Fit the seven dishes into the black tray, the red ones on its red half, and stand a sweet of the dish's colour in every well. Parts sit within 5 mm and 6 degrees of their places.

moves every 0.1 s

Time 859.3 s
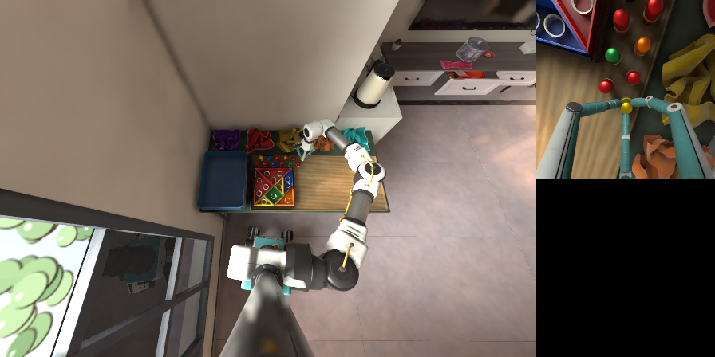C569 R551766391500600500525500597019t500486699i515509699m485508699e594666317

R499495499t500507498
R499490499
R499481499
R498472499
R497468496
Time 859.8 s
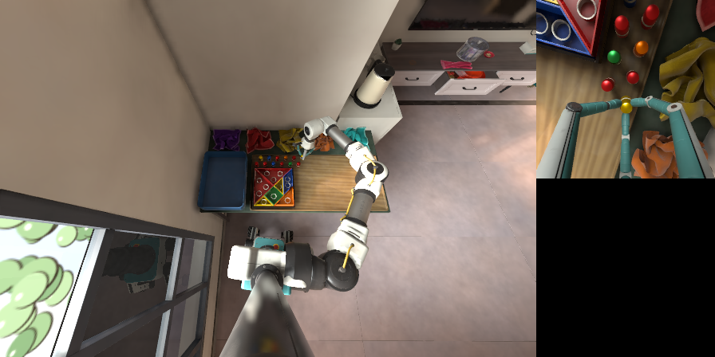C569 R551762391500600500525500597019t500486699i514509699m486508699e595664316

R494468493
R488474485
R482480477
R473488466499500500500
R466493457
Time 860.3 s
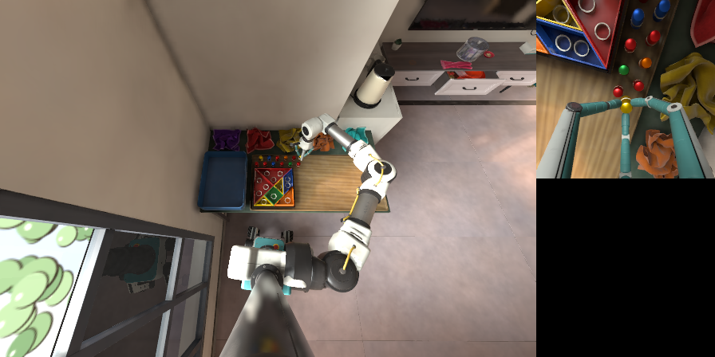C569 R545752383500600500525500597019t500486699i514509699m486508699e598659315

R459497448e507494496
R454498442
R452499438
R451498437
R452499438
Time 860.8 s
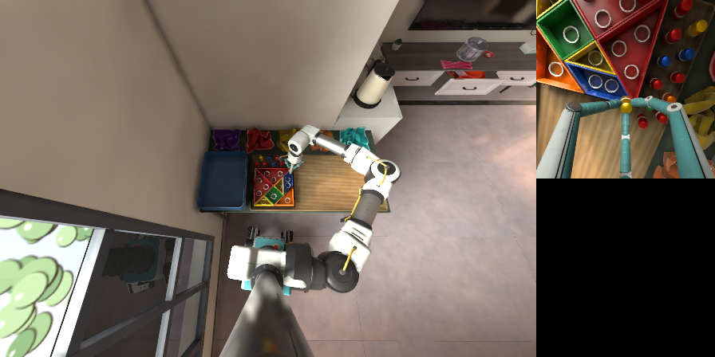C569 R528752361500600500525500597019t500486699i514509699m486508699e600657314

R453499441
R458500447
R464501454
R473501465
R481501475
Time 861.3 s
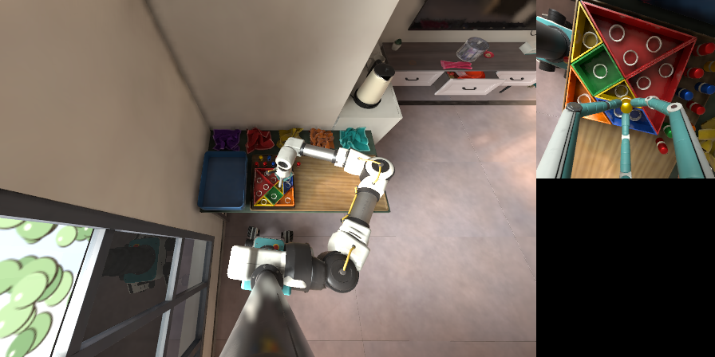C569 R514752343500600500525500597019t500486699i514509699m486508699e596657317

R488501485
hold
hold
hold
hold
R499501499
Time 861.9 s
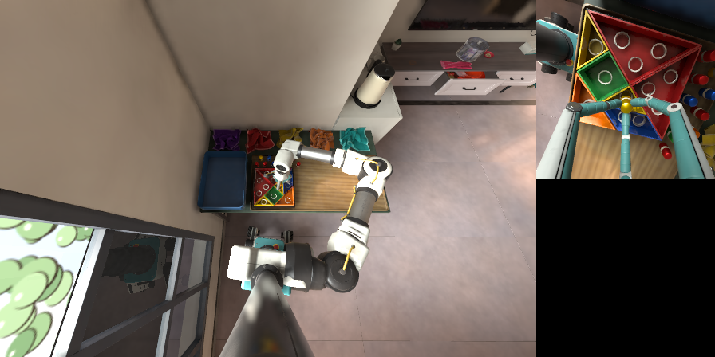C569 R512753340500600499525501597019t500486699i514509699m486508699e595658317

R499505498
R499511498
R499516498e496505501
R499518499e496506501
R499517499501500499500e497507501
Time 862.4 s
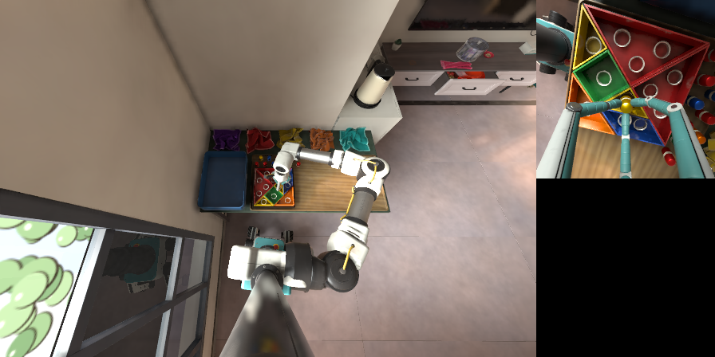C569 R512758340500600499525501597019t500486699i514509699m486508699e594660318

R499514499
R499511499
R499507500i488495496
R499504499t500505499i491496497m508496498
R499502499t500502499i497499499m503499499
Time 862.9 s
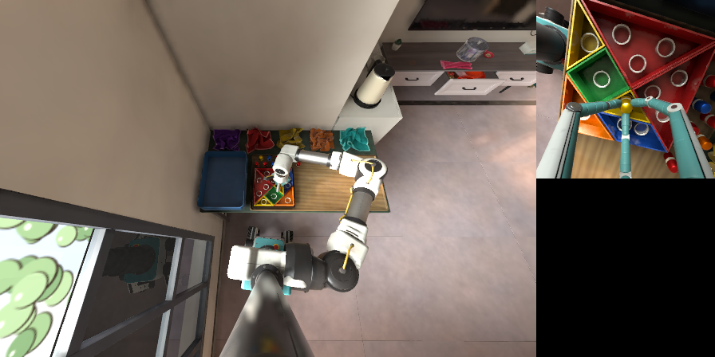C569 R512762340500600500525500597019t500486699i514509699m485508699e593662318

Rt500499500i501500500m499500500
Rt500499500i501500500m499501500
Rt500498500i502501500m499501500
Rt500498500i502501500m498501500
Rt500496500i503502500m497502500
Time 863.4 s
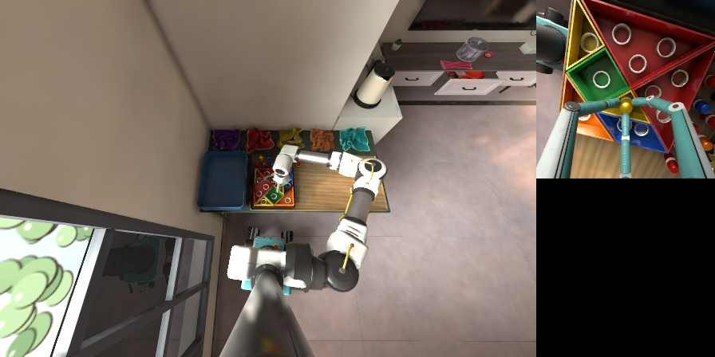C569 R512762340500600500525500597025t500482699i517510699m483510699e593662318

Rt500497500m498501500
hold
Ri502501500
Ri502501500
Ri503501500
Rt500498500
hold
Ri502501501m498501500
hold
Ri502501501
R499498500
R499490500t500501500
R499482500
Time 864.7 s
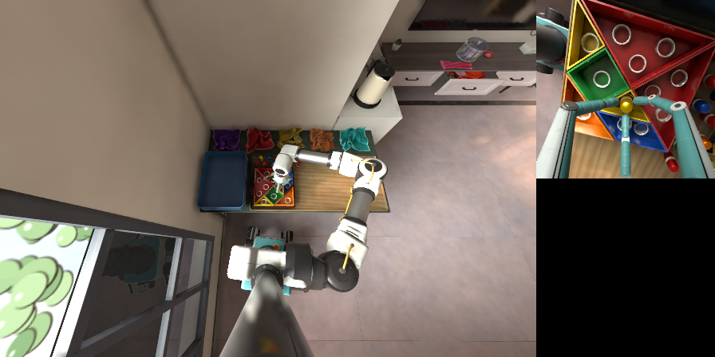C569 R512761340500600500525500597031t500480699i520512700m481511699e593662318

R500477503500502500500t500500501
R500478507500504500500t500497501m499501500
R501484516500508500500
R503490527500512500500
R505495542500517500500t500499500
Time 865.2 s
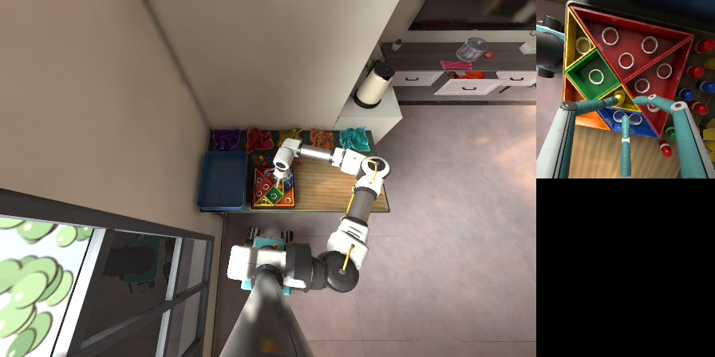C569 R513754346500600500533500594033t500478700i520512700m480512699e594659318

R506497554500522500500t500499500
R507501563500526500500
R508504567500528500500
R508509563500527500500
R507512555501524500500
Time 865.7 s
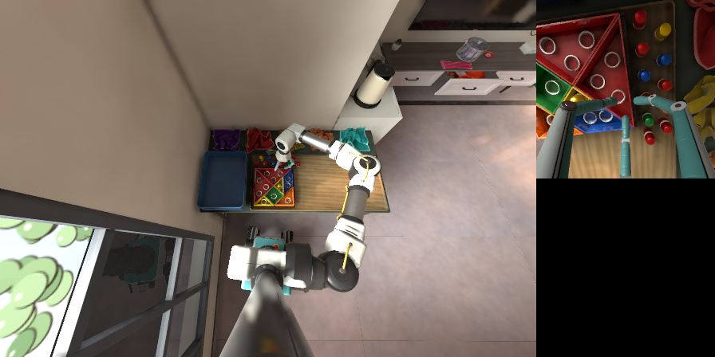C569 R515755367500600499560501580034t500477700i520512700m480512699e587661321

R505514541501518500500
R504512529501513500500
R502507517
hold
hold
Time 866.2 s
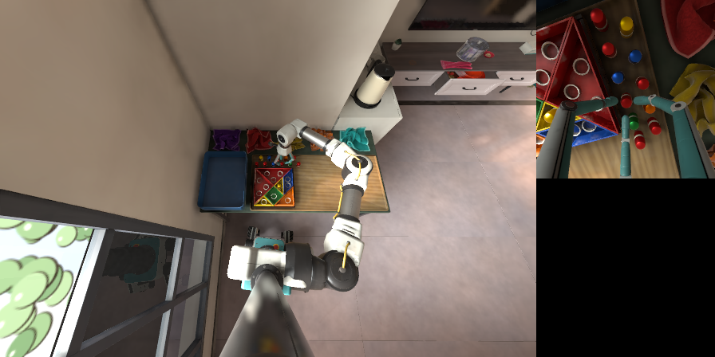C569 R517760379500600499573501568034t500477700i520512700m480512699e582665323

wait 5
R500499499
hold
hold
hold
hold
R499502499
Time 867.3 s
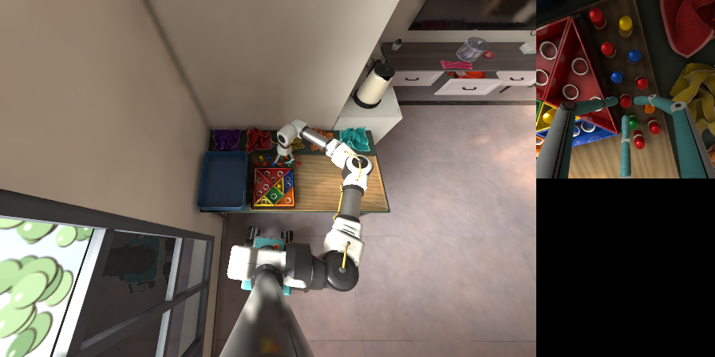C569 R517760379500600499574501568034t500477700i520512700m480512699e582665323

R499506499501501499500
R499512499
R499516499t500503500i497498500m502499500e495506501
R499515499500500500500t500509500i492496500m507496500
R499511499t500502500i498499500m501499500
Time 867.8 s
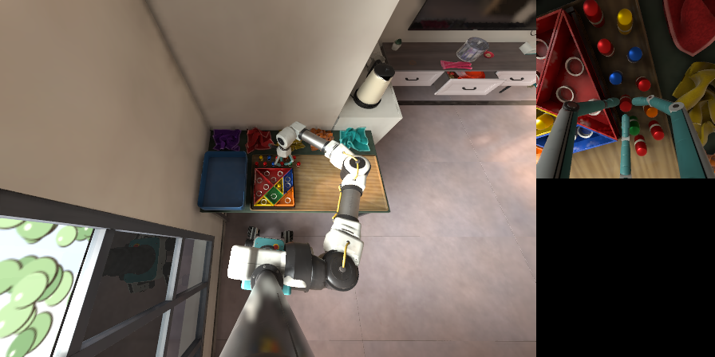C569 R517765380500600500574500567024t500482700i516509700m484510699e581666323

Rt500506498i493496497m507496498
Rt500509497i489493496m511493497
hold
Rm510494497
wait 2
R499496499i489494497
R499490499
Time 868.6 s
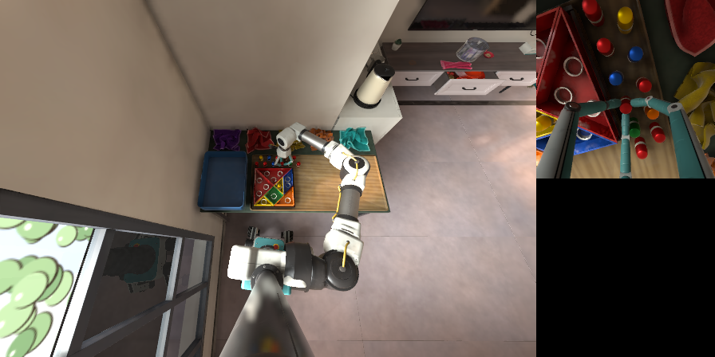C569 R517766380500600500574500567020t500484699i514508699m485508699e581667323

R499481499
R499473499
R499468497500497500500
R498469493500492500500
R496475483500483500500
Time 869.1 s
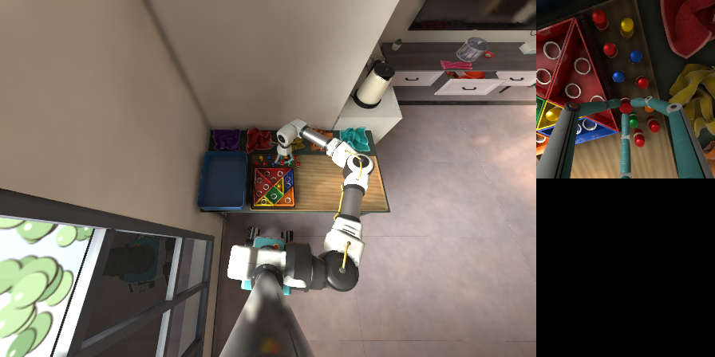C569 R517757379500600500572500569020t500484699i514509699m485508699e583662323

R495482474500475500500
R493490465500466500500
R493496461499462500500
R493499465499466500500
R494500472499474500500
